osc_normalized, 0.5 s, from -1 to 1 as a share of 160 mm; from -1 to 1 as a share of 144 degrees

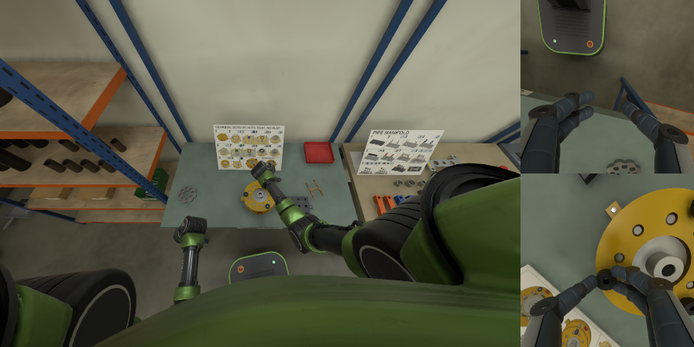R 547 -138 909, -2 1 -100, -72 69 2, 16, tips 0 -20 144, 12 13 146, -12 13 146. L 295 277 929, -1 0 -100, 1 100 0, 35, tips 0 27 146, 12 -25 147, -12 -25 147. Base. Head -11 60. Camera 98 -12 1828, 49 -9 -87, -19 -98 0

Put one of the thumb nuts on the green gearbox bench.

[0.007, -0.001, 0.001, -0.004, -0.002, 0.170, 0.98, 0.000, 0.000, 0.000, 0.000, 0.000, 0.000, 0.000, 0.000, 0.000, 0.000, 0.000, 0.000, 0.000, 0.000, 0.000, 0.45, 0.000, 0.000, 0.000, 0.000, 0.000, 0.000, 0.000, 0.000, 0.000, 0.000, 0.000, 0.000, 0.000, 0.000]
